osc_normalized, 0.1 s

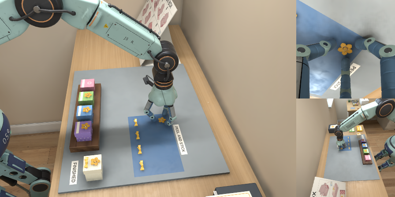R 622 -62 24, 1 -1 -100, 100 -5 1, 37, tips 0 -27 146, 23 14 147, -23 13 146. Base. Camera 442 -677 673, 15 74 -66, 98 -20 1

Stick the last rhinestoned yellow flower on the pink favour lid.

[0.000, 0.000, 0.000, 0.000, 0.000, 0.000, 0.55, 0.000, 0.037, -0.001, -0.025, -0.018, -0.001, 0.020, -0.012, 0.000, 0.000, 0.000, 0.000]
